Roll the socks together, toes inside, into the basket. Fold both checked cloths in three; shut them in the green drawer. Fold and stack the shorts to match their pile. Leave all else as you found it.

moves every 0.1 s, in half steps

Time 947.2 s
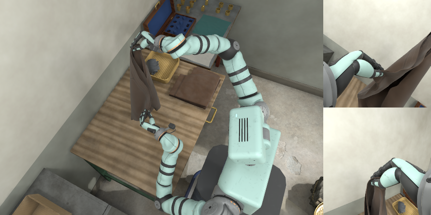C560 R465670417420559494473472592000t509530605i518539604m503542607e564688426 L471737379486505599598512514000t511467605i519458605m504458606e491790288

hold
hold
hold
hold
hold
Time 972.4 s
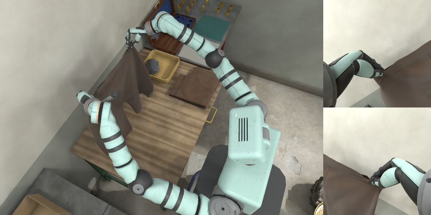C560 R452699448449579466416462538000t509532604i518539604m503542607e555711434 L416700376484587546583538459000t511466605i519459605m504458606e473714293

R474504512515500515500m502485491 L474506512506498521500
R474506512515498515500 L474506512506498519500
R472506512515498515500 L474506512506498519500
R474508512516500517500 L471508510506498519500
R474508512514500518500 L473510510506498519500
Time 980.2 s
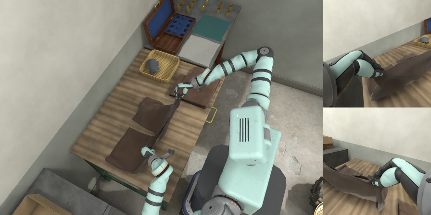C560 R510774420459576450412482544000t509532604i518538604m502542607e617721444 L474774346507586551588518456000t511466605i518459605m503457606e476769246

R523520485 L524518487501500496500
R518514488498500498500 L518512490
R511506492 L509506494
hold
hold
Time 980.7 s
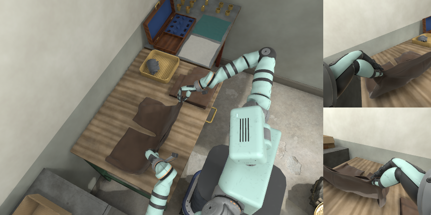C560 R514778418459575449412483544000t509532604i518538604m502542607e619721443 L478778345509585551588517456000t511466605i518459605m503457606e478772244

L502496498502502500500
hold
L501496496500500500500
hold
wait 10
L500496498
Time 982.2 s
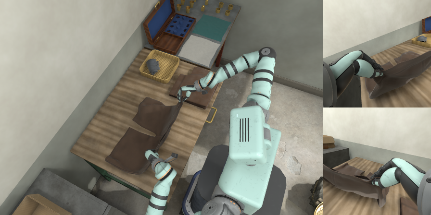C560 R514778418459576449412483544000t509532604i518538604m502542607e619721443 L478778345509585552588517456000t511466605i518459605m503457606e479772244

R498498498 L498496498 B498499500
R495498497 L496498499 B497499500
R495496497 L496496499 B496498500
R491496498 L491496498 B495498500
R487496499 L487496499 B493498500
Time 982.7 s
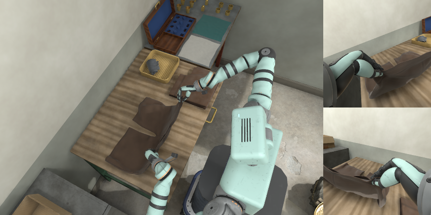C560 R514778418459576449412483544000t509532604i518538604m502542607e619723444 L478778345509585551588517456000t511466605i518459605m503457606e480772243

R485496499 L483496497 B492497500
R484496499 L483496497 B492496500
R482496500 L482496500 B491496500
R480498500 L478498501 B489495499
R478496501 L478498501 B488495499
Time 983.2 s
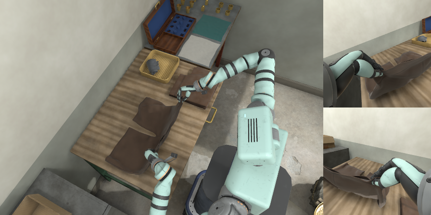C560 R514778418460576449412483544000t508532604i518538604m502542607e621726446 L477778345510585551588517456000t511466605i518459605m503457606e486771242

R478496501 L478496501 B488495500
R475496499 L475494499 B487495500
R471496500 L471496498 B486494500
R471496500e471508506 L471496500 B486494500
R472496502 L471496500 B486494500
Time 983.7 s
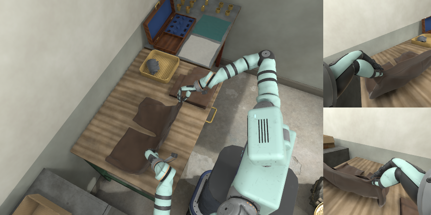C560 R514778418460576449412483544000t508532604i518538604m502542607e621730447 L478778345510585551588517456000t511466605i518459605m503457606e493769241

R470496502 L469498500 B485494500
R469496500 L469498500 B485494500
R471496500 L471496500 B485494499
R469496500 L469496500 B485494499
R469496500 L469496500 B485493500
